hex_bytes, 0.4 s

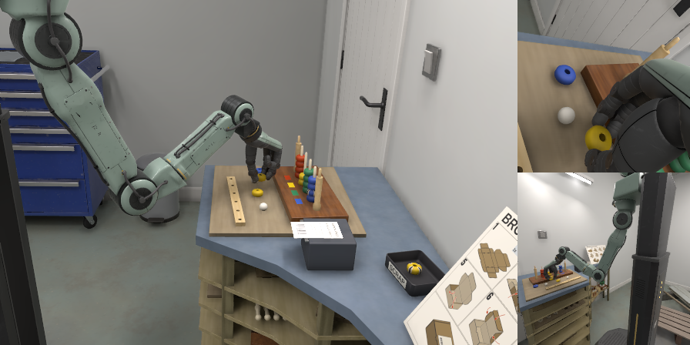R 27 594 1366, 0 100 0, 69 0 73, 25, tips 20 34 148, 30 80 149, 8 78 149, -13 49 73. Base. Camera 1474, 1 39 92, 100 -4 0

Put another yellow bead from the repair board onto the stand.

62497F443800800800E828008008008008008008008008008008117D4800800800
